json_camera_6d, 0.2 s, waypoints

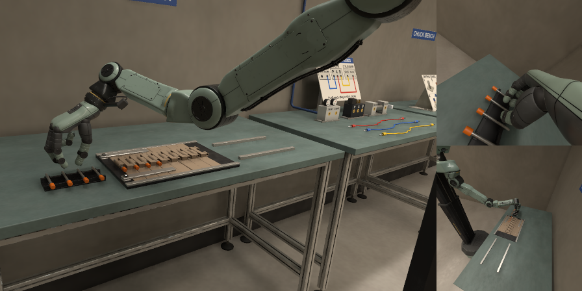R -408 41 920, -11 96 27, -81 7 -58, 20, tips 19 37 149, 30 75 150, 8 76 150, -13 49 80. Camera 403, 7 -95 -30
{"arm": {"position": [-0.408, 0.041, 0.920], "rotation": [0.577, 0.282, -0.767, -0.809, 0.066, -0.584], "gripper": 0.020, "thumb": [0.019, 0.037, 0.149], "index": [0.030, 0.075, 0.150], "middle": [0.008, 0.076, 0.150], "ring": [-0.013, 0.049, 0.080]}}

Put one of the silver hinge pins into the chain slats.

{"arm": {"position": [-0.447, 0.047, 0.888], "rotation": [0.577, 0.279, -0.768, -0.810, 0.078, -0.581], "gripper": 0.019, "thumb": [0.020, 0.036, 0.149], "index": [0.030, 0.076, 0.150], "middle": [0.008, 0.075, 0.149], "ring": [-0.013, 0.049, 0.080]}}
